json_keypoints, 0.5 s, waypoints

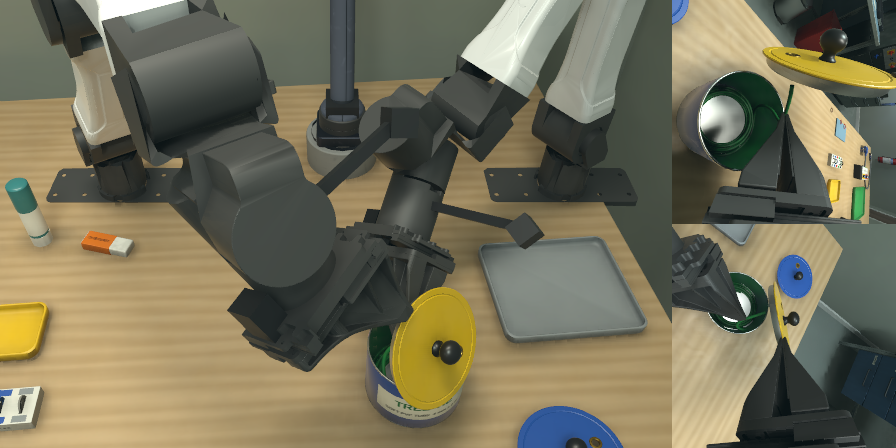R 414 41 1041, 13 55 -82, 59 62 51, 0. L 372 54 949, 78 -32 -54, 16 -73 67, 1. Camera 716 -9 1442, -70 0 -71, 0 100 0
{"right": {"points": [397.4, -24.8, 1140.0, 407.6, 35.0, 1036.0, 419.6, 47.7, 1046.4]}, "left": {"points": [279.2, 93.1, 1013.6, 374.2, 46.7, 955.8, 370.8, 62.0, 941.8]}}

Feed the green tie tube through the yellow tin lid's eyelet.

{"right": {"points": [398.8, -23.6, 1142.0, 408.2, 33.5, 1036.5, 420.2, 46.1, 1046.3]}, "left": {"points": [279.8, 95.7, 1013.6, 374.6, 49.6, 955.4, 371.4, 64.1, 942.1]}}
